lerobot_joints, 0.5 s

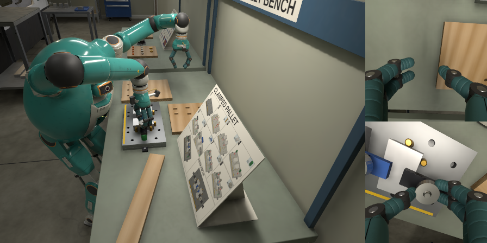R joints 134 64 -101 124 108 -71 118, 395 -115 90, 0 0 -100, 80 -60 0, 26, tips 0 -21 145, 12 21 146, -12 22 146. L joints 92 96 -47 113 -71 103 -109, 418 345 176, -1 0 -100, -90 -44 1, 36, tips 0 28 146, 12 -26 146, -12 -26 147. Torso joints 414. Base. Camera 769 -869 663, -21 80 -56, 96 28 3
{"right_j1.pos": 134.3, "right_j2.pos": 64.3, "right_j3.pos": -101.0, "right_j4.pos": 124.1, "right_j5.pos": 108.1, "right_j6.pos": -70.6, "right_j7.pos": 117.7, "right_grip.pos": 20, "right_thumb_x.pos": 0.0, "right_thumb_y.pos": -21.5, "right_thumb_z.pos": 144.9, "right_index_x.pos": 11.5, "right_index_y.pos": 20.7, "right_index_z.pos": 146.0, "right_middle_x.pos": -11.5, "right_middle_y.pos": 22.0, "right_middle_z.pos": 146.2, "left_j1.pos": 92.3, "left_j2.pos": 96.2, "left_j3.pos": -47.4, "left_j4.pos": 113.5, "left_j5.pos": -71.0, "left_j6.pos": 102.5, "left_j7.pos": -108.9, "left_grip.pos": 29, "left_thumb_x.pos": 0.0, "left_thumb_y.pos": 27.5, "left_thumb_z.pos": 146.1, "left_index_x.pos": 11.5, "left_index_y.pos": -25.7, "left_index_z.pos": 146.3, "left_middle_x.pos": -11.5, "left_middle_y.pos": -25.6, "left_middle_z.pos": 146.9, "t1.pos": 414.0, "forward.pos": 0.0, "left.pos": 0.0, "turn_left.pos": 0.0}

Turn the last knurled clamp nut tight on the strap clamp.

{"right_j1.pos": 136.0, "right_j2.pos": 63.9, "right_j3.pos": -103.2, "right_j4.pos": 123.9, "right_j5.pos": 108.9, "right_j6.pos": -69.2, "right_j7.pos": 134.8, "right_grip.pos": 9, "right_thumb_x.pos": 0.0, "right_thumb_y.pos": -7.5, "right_thumb_z.pos": 139.9, "right_index_x.pos": 11.5, "right_index_y.pos": 9.7, "right_index_z.pos": 143.0, "right_middle_x.pos": -11.5, "right_middle_y.pos": 9.9, "right_middle_z.pos": 143.2, "left_j1.pos": 92.1, "left_j2.pos": 96.2, "left_j3.pos": -47.6, "left_j4.pos": 113.5, "left_j5.pos": -71.1, "left_j6.pos": 102.4, "left_j7.pos": -109.0, "left_grip.pos": 29, "left_thumb_x.pos": 0.0, "left_thumb_y.pos": 27.7, "left_thumb_z.pos": 146.0, "left_index_x.pos": 11.5, "left_index_y.pos": -25.8, "left_index_z.pos": 146.3, "left_middle_x.pos": -11.5, "left_middle_y.pos": -25.7, "left_middle_z.pos": 146.9, "t1.pos": 414.8, "forward.pos": 0.0, "left.pos": -0.1, "turn_left.pos": 0.0}
